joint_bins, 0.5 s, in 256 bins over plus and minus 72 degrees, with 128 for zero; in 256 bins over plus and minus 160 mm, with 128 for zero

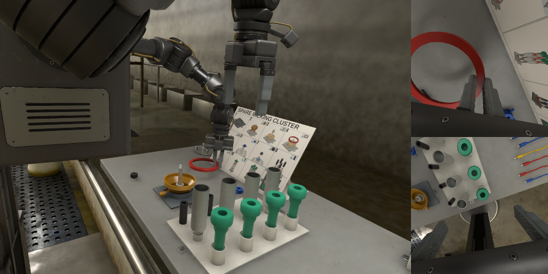R joints 141 13 -119 130 -46 29 -154, 373 -102 379, 0 0 -100, 0 -100 0, 110. L joints 88 29 -124 78 -55 5 17, 571 308 52, 0 0 -100, 83 -55 0, 12. Torso joints 821. Base. Camera 63 -543 460, 44 85 -29, 89 -44 7

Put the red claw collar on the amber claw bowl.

128 128 128 128 128 128 128 255 139 136 140 167 111 119 171 0 128 128 128 128
